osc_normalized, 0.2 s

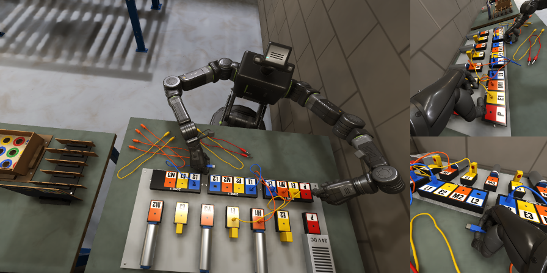R 667 -124 817, -13 49 -86, 97 25 0, 2, tips 18 34 106, 18 58 108, 7 44 71, -10 40 63, -21 39 57. L 659 322 984, -19 -19 -96, -71 71 0, 12, tips 17 -27 107, 18 -66 108, 7 -44 74, -10 -40 66, -21 -39 59. Base. Camera 1004 -104 1742, -47 -9 -88, -32 94 8

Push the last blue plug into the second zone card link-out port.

[0.023, 0.012, 0.156, 0.000, 0.000, 0.000, 1.00, 0.003, 0.007, -0.008, 0.003, -0.007, -0.009, 0.000, 0.001, -0.017, 0.000, 0.000, -0.008, 0.002, 0.003, -0.010, 0.000, 0.000, 0.000, 0.000, 0.000, 0.000, 0.74, 0.000, 0.000, 0.000, 0.000, 0.000, 0.000, 0.000, 0.000, 0.000, 0.000, 0.000, 0.000, 0.000, 0.000, 0.000, 0.000, 0.000, 0.000]
